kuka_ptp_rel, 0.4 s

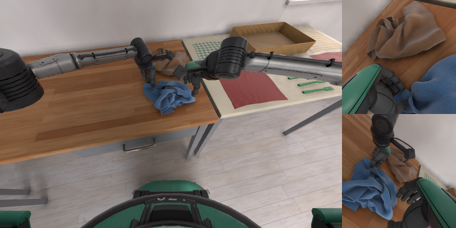R joints 92 51 -90 126 47 -69 66, 479 -74 928, 8 2 -100, 96 29 8, 50, tips 15 15 125, 21 79 125, 4 79 125, -13 80 122, -28 82 110. L joints 90 27 -98 75 61 -63 62, 621 93 818, -17 0 -99, -98 -7 17, 21, tips 15 -29 124, 21 -65 125, 4 -65 125, -13 -66 121, -28 -68 109. Torso joints 229. Base. Head 0 49. Camera 137 0 1267, 55 0 -84, 0 -100 0

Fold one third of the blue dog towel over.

R: PTP_REL {A1 -0.01, A2 -0.04, A3 -0.01, A4 -0.10, A5 0.03, A6 0.05, A7 -0.05}
R: GRIP(49.9)
L: PTP_REL {A1 -0.04, A2 -0.05, A3 0.05, A4 0.00, A5 -0.03, A6 -0.07, A7 0.03}
L: GRIP(4.9)
L: SET_thumb({thumb_x 0.7, thumb_y -18.5, thumb_z -4.3})
L: SET_index({index_x -0.5, index_y 9.5, index_z -2.1})
L: SET_middle({middle_x 0.0, middle_y 2.5, middle_z -1.0})
L: SET_ring({ring_x 0.0, ring_y 7.5, ring_z 0.5})
L: SET_little({little_x 0.9, little_y 6.5, little_z 0.0})
